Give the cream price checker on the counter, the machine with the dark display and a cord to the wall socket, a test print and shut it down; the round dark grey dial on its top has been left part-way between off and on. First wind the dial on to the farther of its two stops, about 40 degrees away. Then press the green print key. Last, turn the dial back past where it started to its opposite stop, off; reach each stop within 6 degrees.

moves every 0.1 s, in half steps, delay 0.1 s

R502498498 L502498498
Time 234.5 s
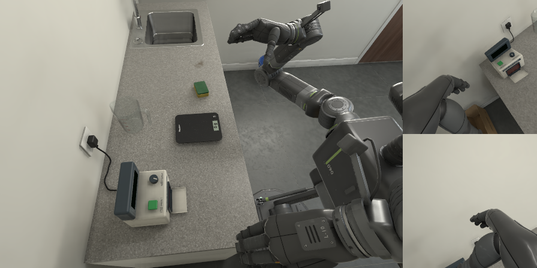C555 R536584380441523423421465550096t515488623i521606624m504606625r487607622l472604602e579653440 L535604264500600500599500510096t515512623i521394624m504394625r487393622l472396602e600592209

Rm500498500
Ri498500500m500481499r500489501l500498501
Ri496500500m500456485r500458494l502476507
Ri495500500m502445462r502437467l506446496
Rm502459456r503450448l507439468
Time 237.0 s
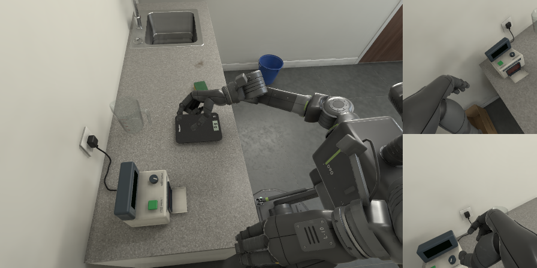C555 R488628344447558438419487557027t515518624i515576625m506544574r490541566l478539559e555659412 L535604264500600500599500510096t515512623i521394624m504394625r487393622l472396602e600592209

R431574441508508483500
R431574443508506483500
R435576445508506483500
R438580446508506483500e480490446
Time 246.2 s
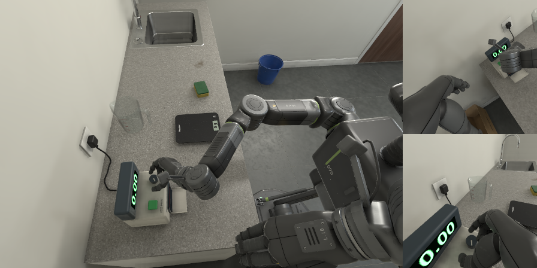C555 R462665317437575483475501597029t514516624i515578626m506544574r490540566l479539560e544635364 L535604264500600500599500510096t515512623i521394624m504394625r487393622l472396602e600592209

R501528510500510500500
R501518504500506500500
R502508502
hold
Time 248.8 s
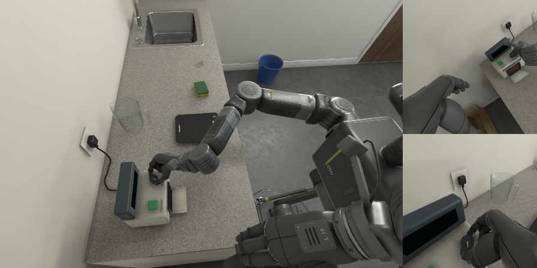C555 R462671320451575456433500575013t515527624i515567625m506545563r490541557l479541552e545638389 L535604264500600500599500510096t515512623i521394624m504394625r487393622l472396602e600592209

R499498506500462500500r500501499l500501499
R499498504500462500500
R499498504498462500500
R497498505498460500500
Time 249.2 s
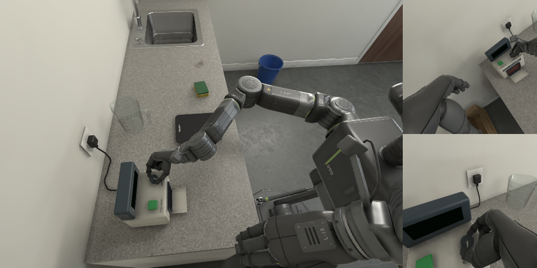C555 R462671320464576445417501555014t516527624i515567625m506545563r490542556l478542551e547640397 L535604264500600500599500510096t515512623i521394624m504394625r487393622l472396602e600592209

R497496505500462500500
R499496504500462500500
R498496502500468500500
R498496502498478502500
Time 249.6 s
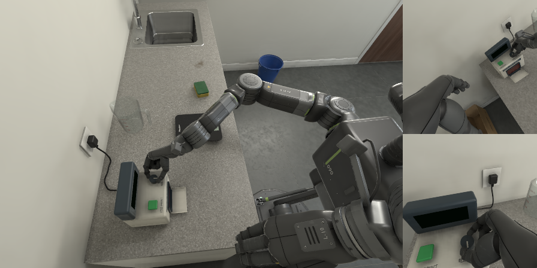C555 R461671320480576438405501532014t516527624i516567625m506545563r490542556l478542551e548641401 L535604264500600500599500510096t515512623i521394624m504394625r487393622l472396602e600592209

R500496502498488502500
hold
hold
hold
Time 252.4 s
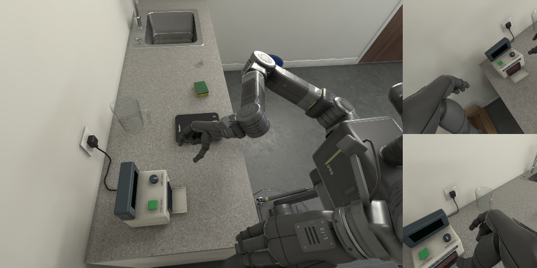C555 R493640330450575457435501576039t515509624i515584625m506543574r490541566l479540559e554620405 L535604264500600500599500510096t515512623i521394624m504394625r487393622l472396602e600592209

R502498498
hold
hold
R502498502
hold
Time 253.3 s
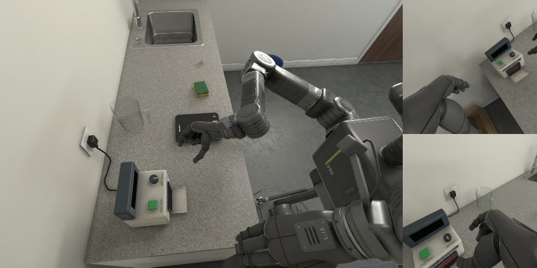C555 R493640329450575457435501576039t515509624i515584625m506543574r490541566l479540559e554620405 L535604264500600500599500510096t515512623i521394624m504394625r487393622l472396602e600592209

hold
hold
hold
hold
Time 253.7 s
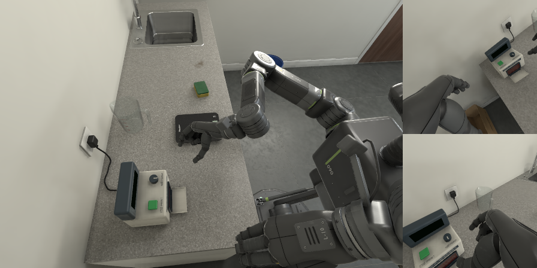C555 R492640329450575457435501576039t515509624i515584625m506543574r490541566l479540559e554620405 L535604264500600500599500510096t515512623i521394624m504394625r487393622l472396602e600592209

done
